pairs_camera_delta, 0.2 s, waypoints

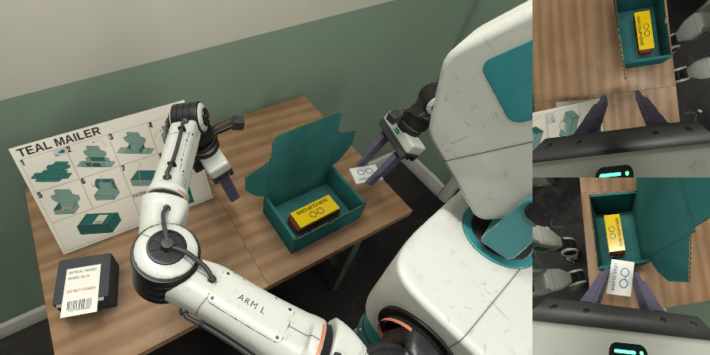R 279 -16 993, -43 64 64, -23 -76 60, 54. L -99 19 896, 18 50 84, 51 69 -52, 65. Base. Camera 890, 4 -62 -78

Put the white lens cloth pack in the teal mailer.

R: position x=-46 y=+22 z=-17 rotation rx=+0.1 ry=-4.2 rz=-5.0 grip=-6 | L: position x=+0 y=+1 z=+1 | base forward=+0 left=+0 turn_left=+0.0
